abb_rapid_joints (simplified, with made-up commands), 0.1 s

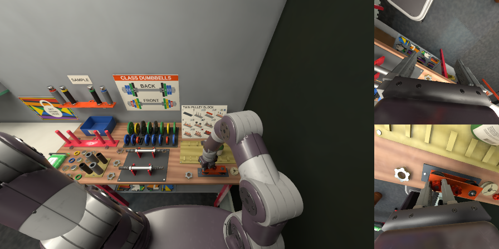R joints -13 18 37 105 0 19 168, 378 -116 823, 1 0 -100, 43 -90 0, 26. L joints 64 0 27 131 0 23 -39, 166 402 903, 0 -1 -100, -42 91 0, 94. Torso joints 655. Base. Camera 23 1 1535, 71 0 -70, 0 -100 0
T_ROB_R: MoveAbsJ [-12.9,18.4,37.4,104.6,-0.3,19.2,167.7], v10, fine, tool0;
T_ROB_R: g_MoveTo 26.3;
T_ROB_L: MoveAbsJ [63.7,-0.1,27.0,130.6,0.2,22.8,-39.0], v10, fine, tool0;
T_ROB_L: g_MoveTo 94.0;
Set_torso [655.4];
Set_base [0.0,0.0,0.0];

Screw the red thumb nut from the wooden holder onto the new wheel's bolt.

T_ROB_R: MoveAbsJ [-13.0,18.6,37.4,104.4,-0.3,19.3,160.1], v10, fine, tool0;
T_ROB_R: g_MoveTo 37.3;
Set_base [-0.2,0.0,0.0];
